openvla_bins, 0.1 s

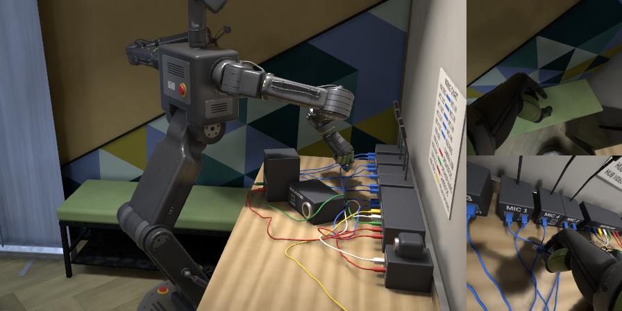R 398 39 1992, 3 86 52, 77 31 -56, 0, tips 20 53 118, 14 75 125, 7 45 63, -10 42 56, -22 42 51. L -6 -365 2429, 50 86 7, -8 13 -99, 10, tips 15 -29 124, 15 -64 126, 6 -44 74, -10 -41 66, -21 -39 60. Base. Camera 794, 0 -94 -35

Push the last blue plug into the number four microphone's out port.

124 131 125 139 134 141 0 128 128 128 128 128 128 128 128 128 128 128 128 128 128 128 128 128 128 128 128 128 26 128 128 128 128 128 128 128 128 128 128 128 128 128 128 128 128 128 128
